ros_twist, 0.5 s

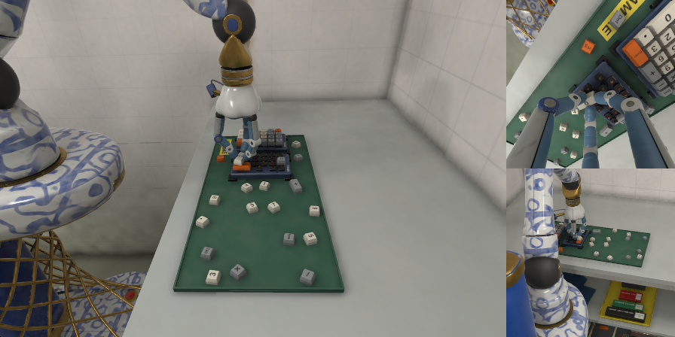R 505 57 61, 0 -1 -100, 97 23 0, 14, tips 0 -15 147, 13 8 146, -13 7 147. Base. Camera 554 -497 372, -4 84 -54, 100 3 -3

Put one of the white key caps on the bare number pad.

twist: {linear: {x: -0.017, y: 0.071, z: -0.011}, angular: {x: 0.00, y: 0.01, z: 0.49}}
gripper: {position: 0.000}
thumb: {thumb_x: 0.000, thumb_y: 0.000, thumb_z: 0.000}
index: {index_x: 0.000, index_y: 0.000, index_z: 0.000}
middle: {middle_x: 0.000, middle_y: 0.000, middle_z: 0.000}
cmd_vel: {linear: {x: 0.000, y: 0.000}, angular: {z: 0.000}}
